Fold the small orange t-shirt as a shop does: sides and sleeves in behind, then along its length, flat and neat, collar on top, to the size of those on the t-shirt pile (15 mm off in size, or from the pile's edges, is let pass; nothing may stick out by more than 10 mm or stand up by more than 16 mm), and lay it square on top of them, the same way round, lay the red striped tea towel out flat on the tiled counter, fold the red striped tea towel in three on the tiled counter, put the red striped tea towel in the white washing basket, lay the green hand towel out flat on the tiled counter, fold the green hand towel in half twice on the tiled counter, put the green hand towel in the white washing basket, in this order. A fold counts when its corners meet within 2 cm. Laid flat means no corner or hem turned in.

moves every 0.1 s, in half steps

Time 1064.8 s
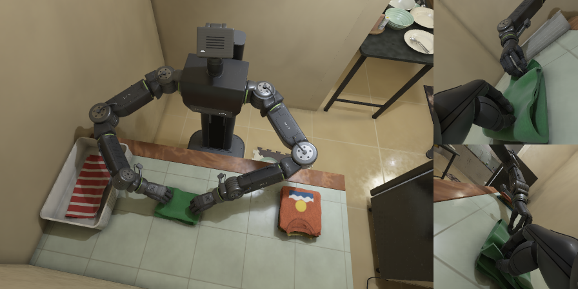C562 R450754321527596494593472478006t513531605i518548606m503550606r489544603l477549592e385712393 L481755309459590485584544530005t513469605i518452606m503451605r490451602l476449592e586704347

Rt500507500i500494500m500494500r500494500l500495500
Rt500509499i500492499m500494499l500495500
Rt500504498i500491497m500493499l500495500
Ri499495499m500492499l500495500
Rm500492499
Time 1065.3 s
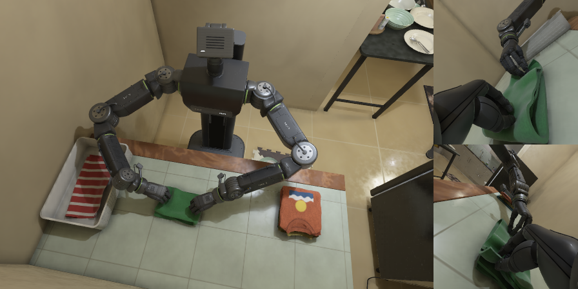C562 R450754321527596494593472478004t512528606i518544606m503545607r489538603l477541592e385711393 L481755309459590485584544530006t513470605i518452606m503451605r490451602l476449592e586704347

Rt500512497i499496499m500497498
R501500503t502521494i499492497m501497497
Rt503528490i499488495m501495496
Rt503529488i499486494m501492496
Lt498507500
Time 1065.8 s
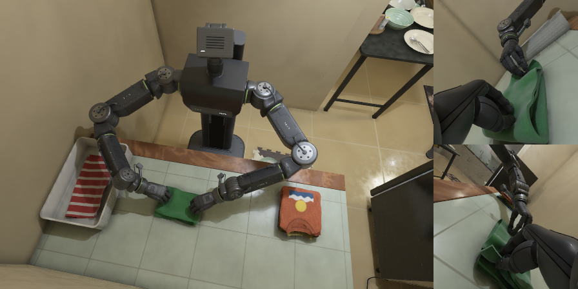C562 R450754321527596494593472478001t513531606i520544606m503546607r489538603l477539592e385712393 L481755309459590485584544530006t513470605i518452606m503451605r490451602l476449592e586704347

Ri497487494
Rt501528489i494488495m501490495
hold
Ri498486494 Lt501498500i500504499m500501500r500505500l500505500
Lt502490497i500507497m500503499r500506500l500506500
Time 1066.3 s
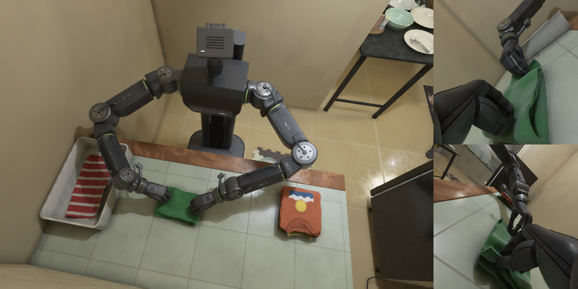C562 R450754321527596494593472478000t513533606i519545606m504546607r489538603l477539592e385712393 L481755309459590485584544530006t512470603i518452605m503452605r490452602l476450592e586704347

L501496503t503483494i499510496m500505498
Rt500527489m500489495 L501486503r500503500l501503500
R501498503 L498476504t501491497i500505498
R501496503 L500470504t501495498i500505498r500502500l500502500
Rt500527489 L501466503t501499500i500504499m500500501
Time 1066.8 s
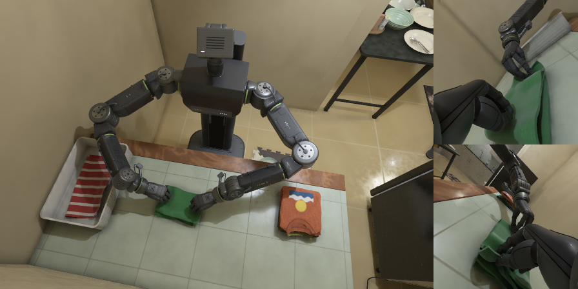C562 R450754321527596494593472478000t515534606i524544606m503544607r489538603l477539592e385711393 L481752310459590485585544530000t512462602i518456604m503456603r489458602l477456592e586702347

R503494503 L501464503t500508503i500496501m500496502r500493500l500495500
R503494503 L504462502r500493500
Rt500527489i492485494m501490496 L505472504e494454499
Lr500498500l500496500e492464499
Rm502490495 L501494503501502498500m500499500e490478498
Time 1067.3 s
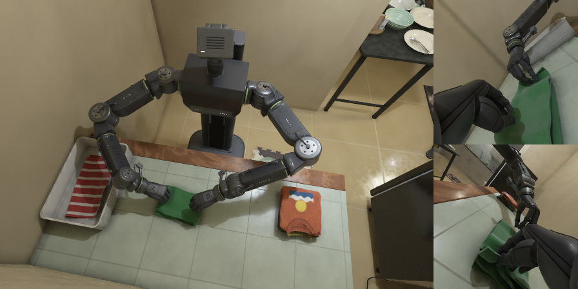C562 R450753321527596494593472478000t514535606i521544606m502543607r489538603l477539592e385711393 L482746310459590485584544530005t512470604i518452605m503452605r489451602l477451592e587695347

Rt502528488i495484493e502496496 Le494492498
Ri495484493m502490495
L500498504500500500500
L500500504
hold
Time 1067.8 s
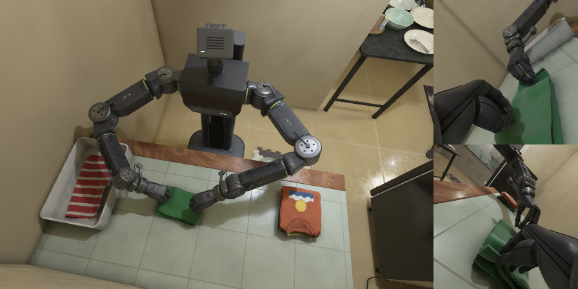C562 R450753321527596494593472478000t515535606i519545606m504544607r489538603l477539592e385711393 L482746309459590485585543530006t512470604i518452605m503451605r489451602l477449592e586694347

hold
R501496503 L520488504e512486507
R502492501 L540474504501500498500e527472518
R502488501 L559464504502502496500e545478528
R502484501499500502500 L567460507
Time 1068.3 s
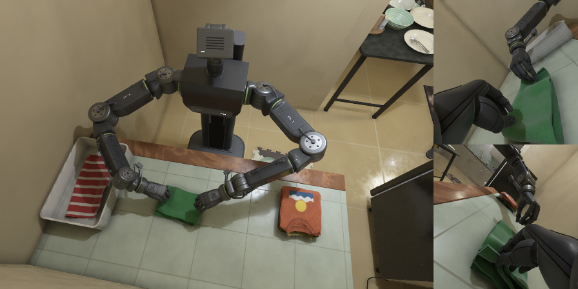C562 R450752321527596494593472478000t515535606i519545606m504544607r489538603l477539592e385710393 L489742309460591486586542530006t512470604i518452605m503451605r489451602l477449592e590692350

R502484501 L575458508502504496500
R502484501 L581456509502504494500
R504484502 L588458507502504494500
R504482502501500503500 L593460505502504494500
R504482500 L598464505502504494500
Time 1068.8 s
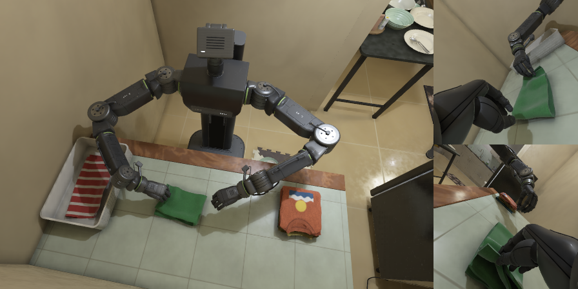C562 R451748321526596494594474478000t515535606i519545606m504544607r489538603l477539592e385709392 L507733310463592488588539529006t512470604i518452605m503451605r489451602l477449592e604695360

R503480499 L602468505503504493500e553508555
R503480499 L605472504503504493500e548504555
R504480502 L606474502501504492500e543504553
R504482502 L608476503501504492500e537504551
R504482500499500502500 L608478503503504493500
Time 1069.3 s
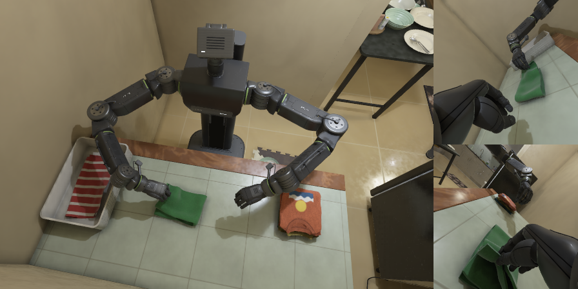C562 R451745320525597494594474478000t515535606i519545606m504544607r489538603l477539592e385707392 L527728311467594489590535527006t512470604i518452605m503451605r489451602l477449592e615696372

R504482500 L608480503503504493500
R506482501501500503500 L606482502503504493500
R506484501 L604484501503504493500
R506484501 L600488501503504493500
R504484500 L595490502501504492500
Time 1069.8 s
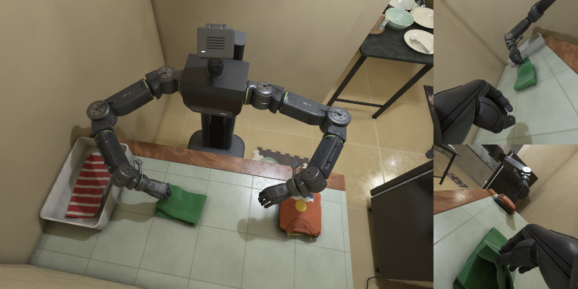C562 R453741320524597494594475478000t515535606i519545606m504544607r489538603l477539592e385705390 L549725311471595492592530525006t512470604i518452605m503451605r489451602l477449592e621697381

R504486500 L589494501501504492500
R504488500 L582494502
R504488500 L571496502502502494500
L549498502
hold
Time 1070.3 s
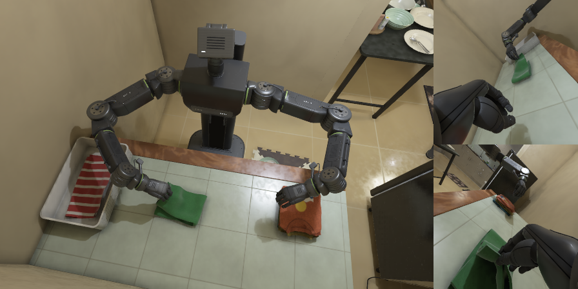C562 R454739319524597494594476478000t515535606i519545606m504544607r489538603l477539592e386704390 L566724311474596494594527523006t512470604i518452605m503451605r489451602l477449592e623698386

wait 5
R498500504
hold
hold
R506486501499500502500
R513472499
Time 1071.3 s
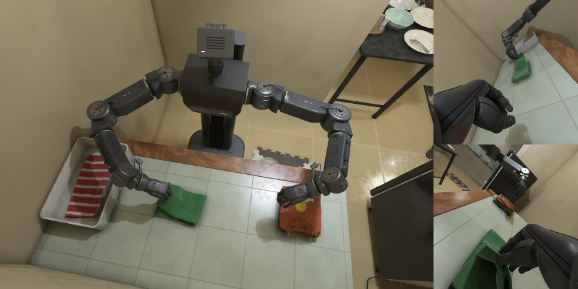C562 R454739319524597494594476478000t515535606i519545606m504544607r489538603l477539592e386704390 L566724311475597494594526523006t512470604i518452605m503451605r489451602l477449592e623698386

R523460497501500503500
R528456495501500503500e516472478
R533454494501500503500
R535454493
R540458493500500504500
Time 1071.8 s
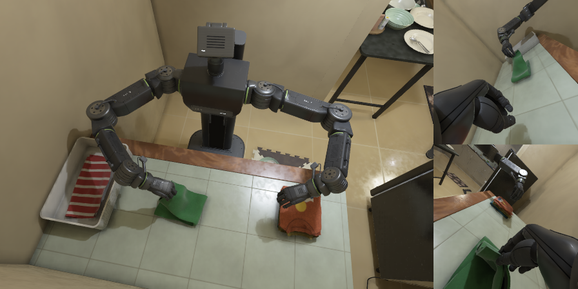C562 R460730318522597495595478477000t515535606i519545606m504544607r489538603l477539592e389699386 L566724311475597494594526523006t512470604i518452605m503451605r489451602l477449592e623697386

R543460492
R547464492
R552468490499502502500
R557470489499502502500e539472465
R562470487500502504500
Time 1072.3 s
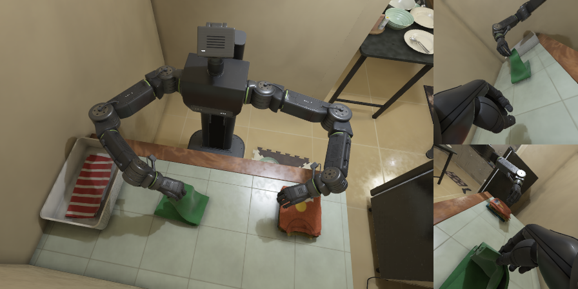C562 R470723315519598495595480477000t515535606i519545606m504544607r489538603l477539592e395694379 L566724311475597494594526523006t512470604i518452605m503451605r489451602l477449592e623697386

R566474487
R571476487
R571484487499500502500
R572488485498502504500
R572496485
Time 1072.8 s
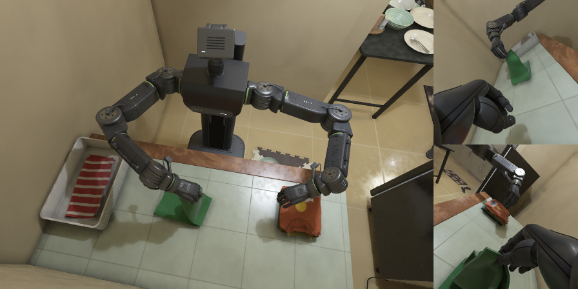C562 R484719312517598496596482476000t515535606i519545606m504544607r489538603l477539592e406690371 L567724311475597494594526523006t512470604i518452605m503451605r489451602l477449592e623698386

R574502486501500503500e563488464
R574510486501500503500e564490467
R572514485
R569518486498500504500
R565520486498500504500
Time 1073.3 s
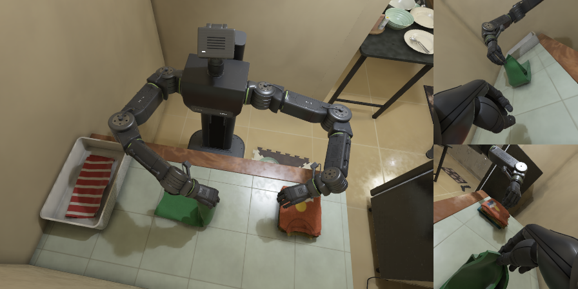C562 R501721308514599497596485476000t515535606i519545606m504544607r489538603l477539592e419688365 L567724311475597494594526523006t512470604i518452605m503451605r489451602l477449592e623698386

R561522489
R557524489499500502500
R554528491499500502500
R551532492501500503500
R547534492e554510486
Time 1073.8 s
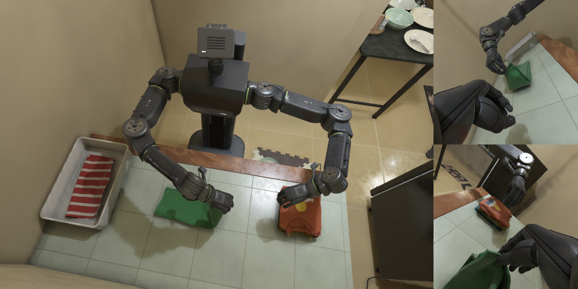C562 R513726305512599497596488476000t515535606i519545606m504544607r489538603l477539592e431690360 L567724311475597494594526523006t512470604i518452605m503451605r489451602l477449592e623698386

R544536493499502502500
R540538493499502502500
R535538493
R531536494499500502500
R527532494499500502500
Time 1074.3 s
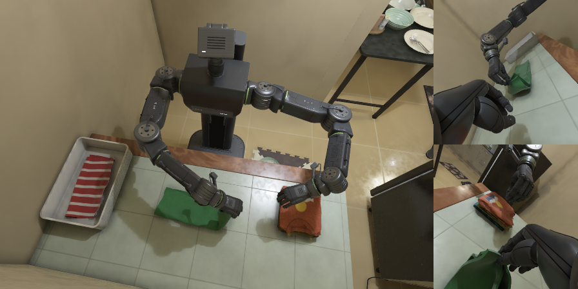C562 R522735303511599498596489476000t515535606i519545606m504544607r489538603l477539592e440694358 L567724311475597494594526523006t512470604i518452605m503451605r489451602l477449592e623698386

R518522499
R508510501
hold
hold
hold
R506506501499500502500
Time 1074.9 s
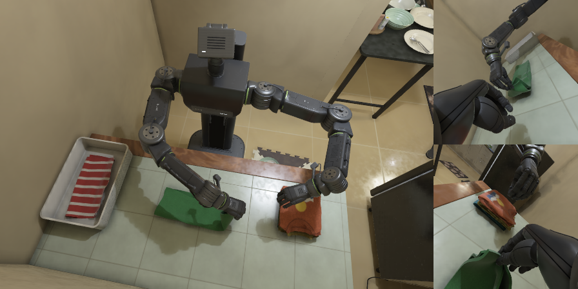C562 R524738302510599497596490476000t515535606i519545606m504544607r489538603l477539592e443695358 L566724311475597494594526523006t512470604i518452605m503451605r489451602l477449592e623698386

R513512499501500503500
R522520499500500504500
R527524498500500504500
R528528497499500506500
R528530497501500507500
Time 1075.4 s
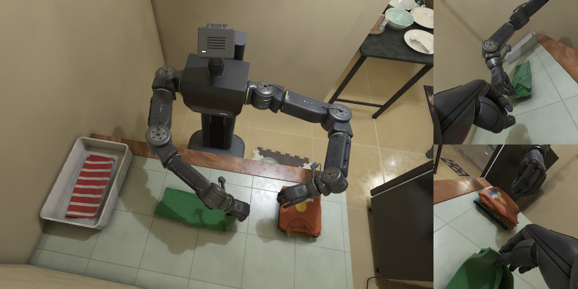C562 R529742301507600498597493476000t515535606i519545606m504544607r489538603l477539592e450698358 L567724311475597494594526523006t512470604i518452605m503451605r489451602l477449592e623698386

R528532497
R525534498502500505500
R525534498501500507500
R522532499
R518530499499500506500
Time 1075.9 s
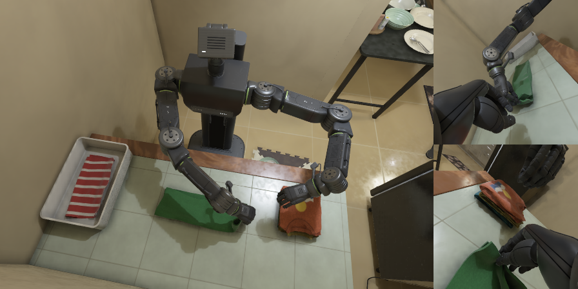C562 R535749300502600500597498476000t515535606i519545606m504544607r489538603l477539592e461702359 L567724311475597494594526523006t512470604i518452605m503451605r489451602l477449592e623698386

R513526499499500506500
R509518499
hold
hold
hold
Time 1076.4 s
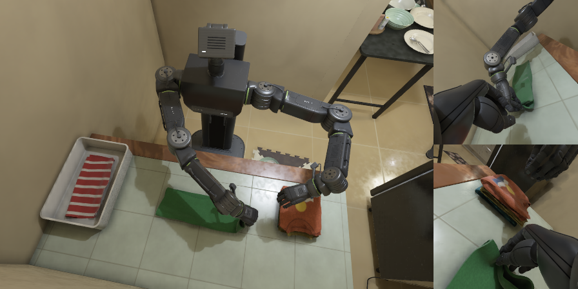C562 R537753299500600500597500476000t515535606i519545606m504544607r489538603l477539592e466704360 L567724311475597494594526523006t512470604i518452605m503451605r489451602l477449592e623698386

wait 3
R498496506
hold
hold
R496498505
hold
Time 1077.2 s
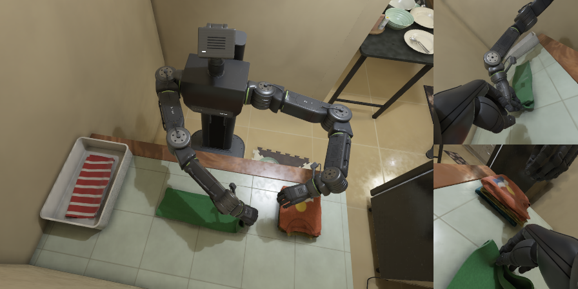C562 R537753300499600500597500476000t515535606i519545606m504544607r489538603l477539592e466704360 L567724311475597494594526523006t512470604i518452605m503451605r489451602l477449592e623698386

hold
hold
R503500503499502497500t500522491i497486495m499493496r500503500l499503501
R506500502500502496500t499501499i499504500m499508500r498516502l496513503
R508500501499502493500t498476500i500523500m499526499r499534502l498530501
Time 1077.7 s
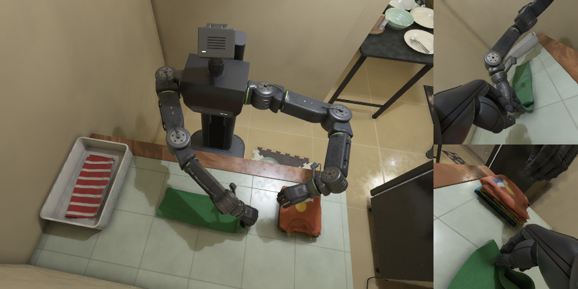C562 R537753299501600500597499475002t513535606i519550607m502548607r488548604l474548594e466704360 L567724311475597494594526523006t512470604i518452605m503451605r489451602l477449592e623698386

R510498502499500493500t500472500i499527499m501530499r499532499l501531499
R510498502499500493500t500469498i499524498m501523498r501519498l504521497
R507496503497500492500t500484498i499512498r502509498l503510497
R506494502498500490500i500504499l501505498
R506490502498500490500r501502499
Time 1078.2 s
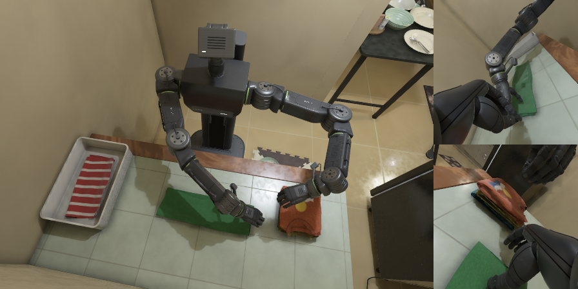C562 R539753299506600498597494475060t513503605i518576605m503576605r489576603l477575592e466705360 L567724311475597494594526523006t512470604i518452605m503451605r489451602l477449592e623698386

R503488503499500493500l500503499
R503488503499500493500
hold
Rm500499500
hold
hold
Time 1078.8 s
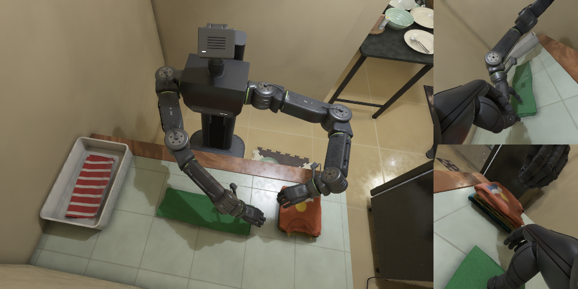C562 R541751299510599498596489475061t513503604i518576605m503575605r489576602l477577591e464706360 L567724311475597494594526523006t512470604i518452605m503451605r489451602l477449592e623698386

hold
R493486506
R491476507498500499500e484482497 L497498501
R485466509499500497500e474476495 L496498500
R483462510499500497500 L493500501
R477464512500500496500 L491500501
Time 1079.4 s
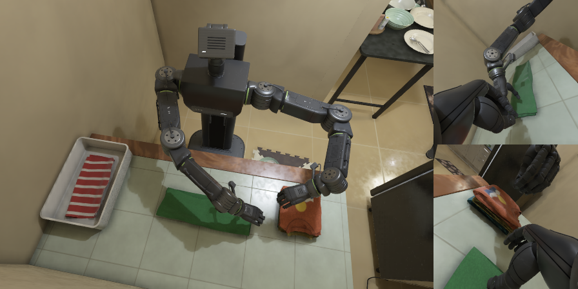C562 R539748299511599497596488475061t513503604i518576605m503575605r489576602l477577591e460702359 L566724311475597494594526523006t512470604i518452605m503451605r489451602l477449592e623698386

R473468512 L489502500
R467478516498500495500 L489502500
R461488520498500495500 L487504499499502502500
R450494524499500493500 L483506499498502504500
R440498529499500493500 L478512499498502506500
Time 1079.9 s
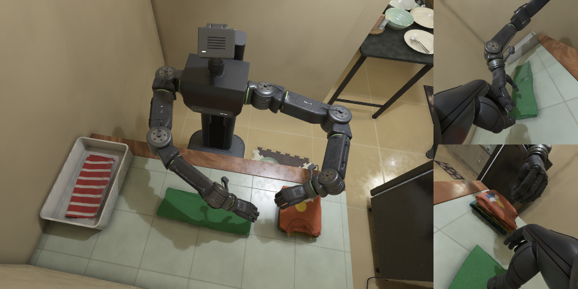C562 R532743302515599495596485475061t513503604i518576605m503575605r489576602l477577591e447699358 L564725310474596494594527522006t512470604i518452605m503451605r489451602l477449592e622698384

R427500534499500493500e405496509 L472518499498502506500
R418502539499500493500e400496514 L468524497499502508500
R414502544501498494500e400500520 L464528498499502508500
R414502544501498494500e401504527 L462530497499502508500
R417504541501498494500 L462532497497502507500
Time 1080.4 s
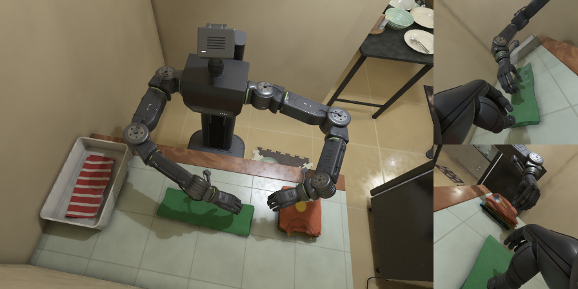C562 R516743310520598494595479476061t513503604i518576605m503575605r489576602l477577591e426699361 L557730309469595493592532521006t512470604i518452605m503451605r489451602l477449592e621699382

R423504539499500493500 L461532499497502507500
R434506533501500494500 L461534501498502506500e491504481
R440508529501500494500 L459532500498502506500e491504481
R449510524 L459534500499502506500e489504476
R453514523500500496500 L459534500499502506500e491506476
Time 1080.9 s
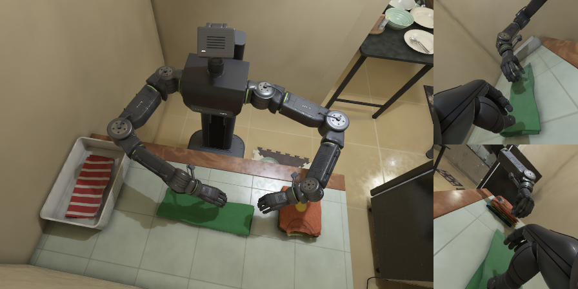C562 R502745316524597493594475476061t513503604i518576605m503575605r489576602l477577591e410701368 L549738308464593493591537519006t512470604i518452605m503451605r489451602l477449592e619700379

R456516520 L459536500499502506500
R459516519 L458534502498502506500
R464518517499498497500 L458534502498502506500
R470518515 L458534502498502506500
R472520514499500497500 L460534502
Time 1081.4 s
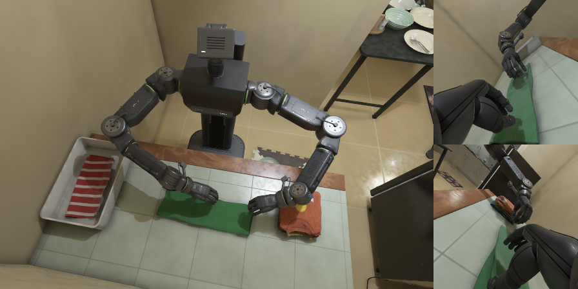C562 R495748319526596493593473476061t513503604i518576605m503575605r489576602l477577591e403705373 L541745308460591493590540517006t512470604i518452605m503451605r489451602l477449592e617703375

R476518511501500498500 L460532502498502504500
R478520510501500498500 L464530502498502504500
R483516508499500497500 L466526503498502504500
R489512506 L478518501
hold
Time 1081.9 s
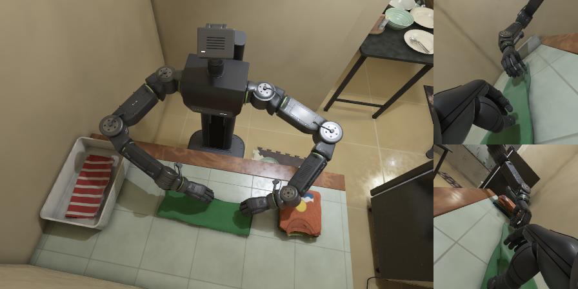C562 R490752321528596492593471476061t513503604i518576605m503575605r489576602l477577591e400708376 L533752308457590493589543515006t512470604i518452605m503451605r489451602l477449592e614706371

L495502502
hold
hold
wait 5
R500500500 L499498502501500498500
R499502497 L499498502502500496500
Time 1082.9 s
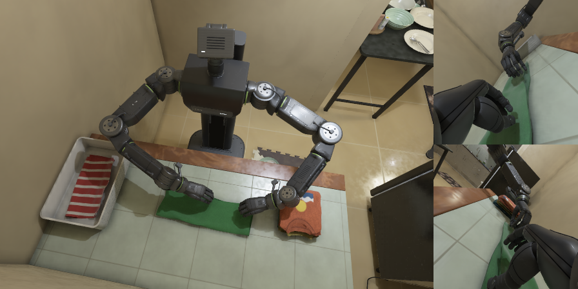C562 R490753321528596492593471476061t513503604i518576605m503575605r489576602l477577591e400708376 L532752308458590493589543515006t512470604i518452605m503451605r489451602l477449592e614706371

R499506497503498499500 L498500499501500492500
R499508497 L498504499502500490500
R499508497 L498506499502500490500
R498508499 L498506499502500490500
R500508500 L496508498502500490500
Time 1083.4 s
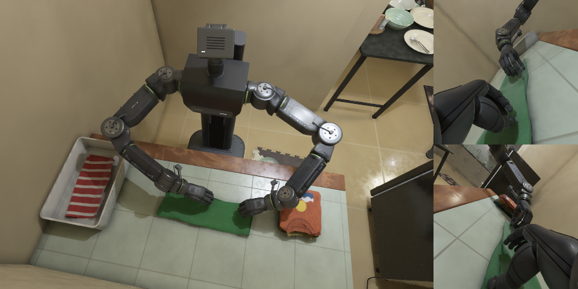C562 R490754320529596494593471477061t513503604i518576605m503575605r489576602l477577591e401710375 L533753307464593494592537516006t512470604i518452605m503451605r489451602l477449592e613705369

R499508502 L496512500502500490500
R499508502 L496514500502500490500
R497506501e500498500 L497512501501500492500
Rt500501500 L497508501
L499504502499500497500
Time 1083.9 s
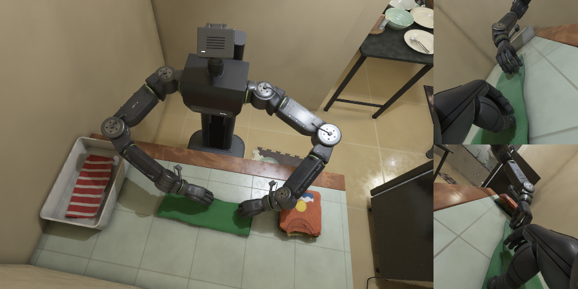C562 R490756320529596493593471477060t513503604i518576605m503575605r489576602l477577591e401710375 L532756307469595495594531516006t512470604i518452605m503451605r489451602l477449592e611704367

hold
Rt499500500
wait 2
L500500500
L503500499
R499504502 L505500498
L505500498t500501500
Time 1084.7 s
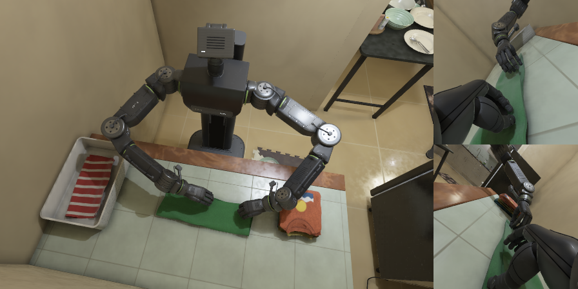C562 R490756320528596494593471477060t513503604i518576605m503575605r489576602l477577591e401710375 L533756306469595495594531516005t513469604i518452605m503451605r489451602l477449592e611704367

Rt498500500 L507500499
L507498499
L508498497t500502501
Rt498499500 L508498497t500503501
L506500496
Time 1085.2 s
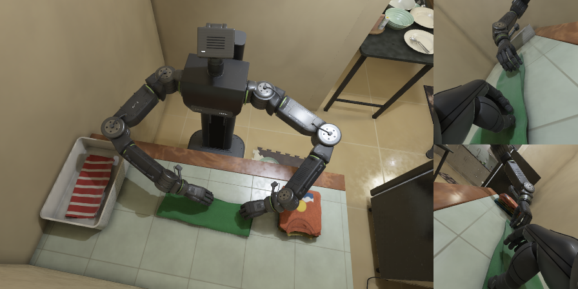C562 R490756320528596494593471477060t513504604i518576605m503575605r489576602l477577591e401710375 L535756305469595495594531516005t513469604i518452605m503451605r489451602l477449592e612704367

L505500498
hold
hold
Rt499498500 Lt499503501
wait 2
L502498501t498503500
L504498500
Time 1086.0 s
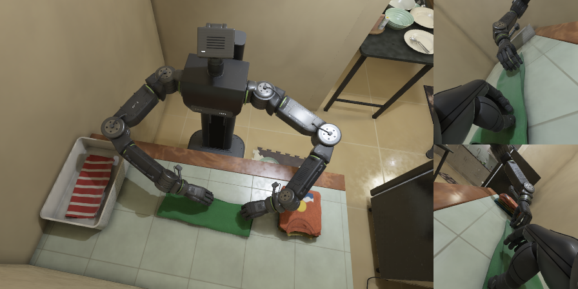C562 R490756320528596493593471477060t512504605i518576605m503575605r489576602l477577591e401710375 L535756305469595495594531516005t513469604i518452605m503451605r489451602l477449592e612705368

L507500499t498504500
L507500499e499492497
Rt499497500 L507500499t499503501e500494500
L507500499
L507500499
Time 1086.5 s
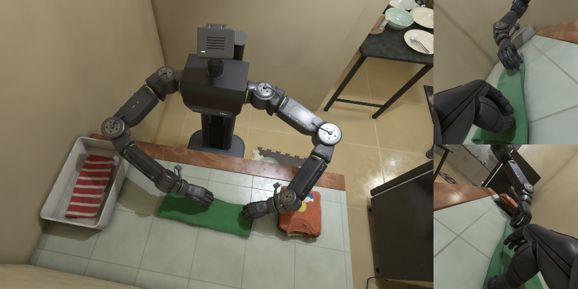C562 R490756320528596493593471477060t512503605i518576605m503575605r489576602l477577591e401710375 L537756305469595495594531516006t512470604i518452605m503451605r489451602l477449592e612704368

L507500499
Lt500503501
hold
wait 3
R498498504 L499492502t499504501
R498490504t499497499 L499484502
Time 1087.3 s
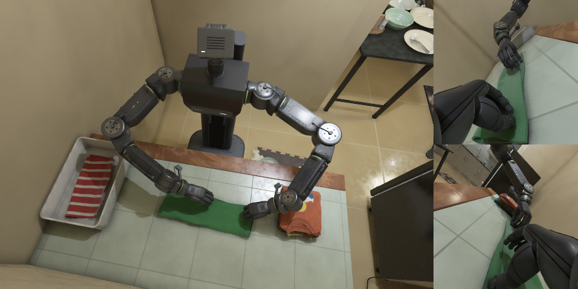C562 R490756320528596493593471477060t512503605i518576605m503575605r489576602l477577591e401710375 L538756304469595495594531516005t513470605i518452605m503451605r489451602l477449592e612704368

R499480502 L499476502
R499474502t500497499 L499472502
R498472504t501500500 L498472504t500499499
R498474504t501502500 L498474504t501498499
Lt501498499
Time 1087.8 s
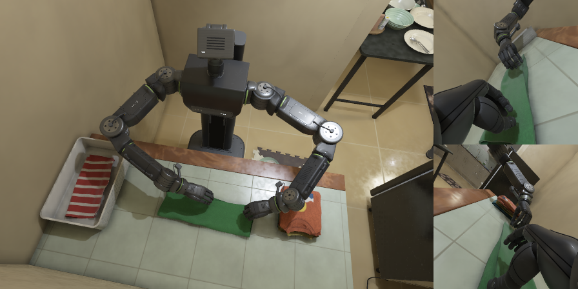C562 R490751320529596494593471477062t512501604i518576605m503575605r489576602l477577591e400708375 L538751304469595495594531516007t512471605i518452605m503451605r489451602l477449592e613702369

L499490502
Lt500499500
hold
hold
R499504502 L496504505
R499508502 L493510506
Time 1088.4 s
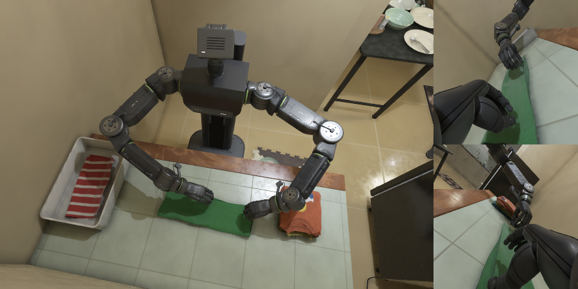C562 R490750320529596494593471477060t513503604i518576605m503575605r489576602l477577591e400708375 L538750304469595495594531516006t513470604i518452605m503451605r489451602l477449592e613702369

R499514502 L489516506
R499516502 L488520508
R499518502 L486522507
R499518502497502501500 L488522508
R499518502 L488520508
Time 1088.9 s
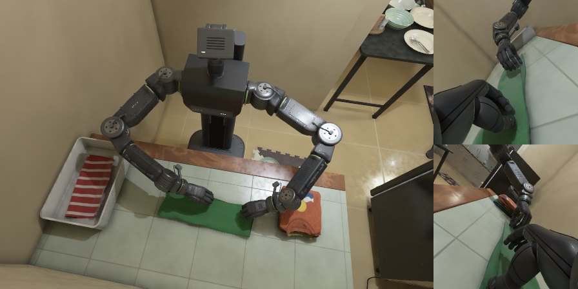C562 R490754320528596493593471476060t513503604i518576605m503575605r489576602l477577591e401710375 L535755305469595495594531516006t513470604i518452605m503451605r489451602l477449592e612704368

R498516504 L491516507
R498510504500500500500 L493510506
Rt500500501
L497502503
hold
hold
